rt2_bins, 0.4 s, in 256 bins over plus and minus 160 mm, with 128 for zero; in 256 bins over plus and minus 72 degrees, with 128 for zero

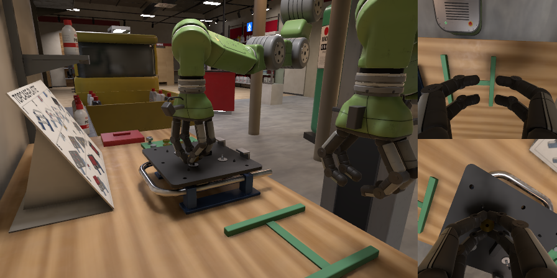R 584 1 93, 0 0 -100, 50 -86 0, 0, tips 19 -6 146, 18 6 146, -18 6 146, -18 -6 146. L 433 311 112, 0 0 -100, -1 100 0, 24, tips 18 20 131, 18 -20 131, -18 -20 131, -18 20 130. Base. Camera 818 536 302, -44 -85 -28, -89 46 0

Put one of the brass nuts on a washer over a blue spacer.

0 128 127 124 128 128 108 255 128 131 126 128 123 125 128 123 125 128 133 125 128 128 128 128 128 128 206 128 128 128 128 128 128 128 128 128 128 128 128 128 128 128
